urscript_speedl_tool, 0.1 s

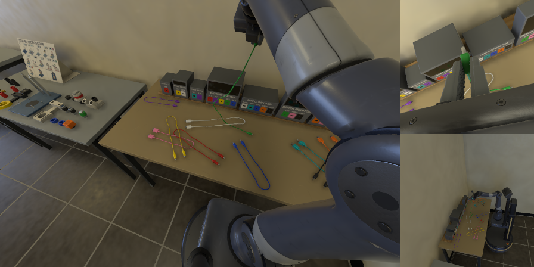R 180 153 492, 36 66 66, 88 -1 -48, 11. Base. Camera 593, 0 79 61, 100 0 0

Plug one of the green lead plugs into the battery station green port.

speedl(in_tool([0.199, -0.005, -0.188, 0.57, 0.60, -0.39]), a=5)
rq_move(254)
set_base([0.000, 0.000, 0.00])
